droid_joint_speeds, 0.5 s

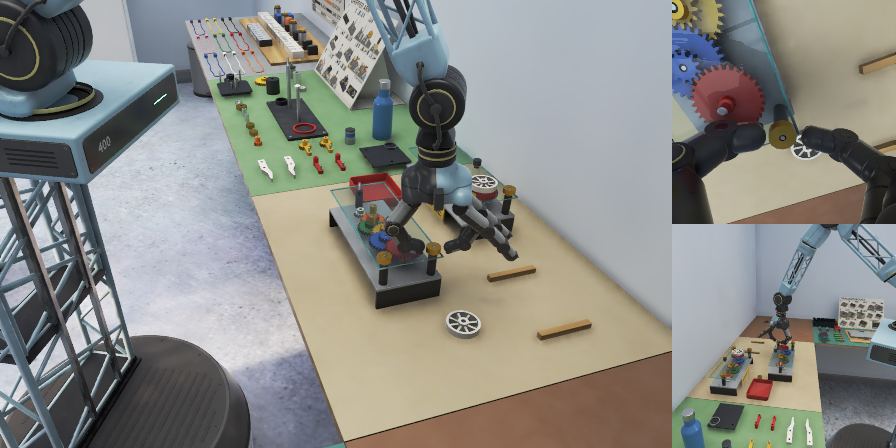R joints -5 44 -3 109 6 23 -8, 706 23 97, 7 0 -100, 99 9 7, 31, tips 0 -29 158, 30 125 157, 0 26 160, -30 124 157. Torso joints 558. Base. Camera 669 -787 666, -14 83 -54, 99 17 0

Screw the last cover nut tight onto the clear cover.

[0.03, -0.10, 0.08, 0.04, -0.09, 0.06, -0.16, 0.79, 0.000, 0.002, 0.000, 0.000, 0.000, 0.000, 0.000, 0.000, 0.000, 0.000, 0.000, 0.000, 0.000, 0.000, 0.000, 0.000]
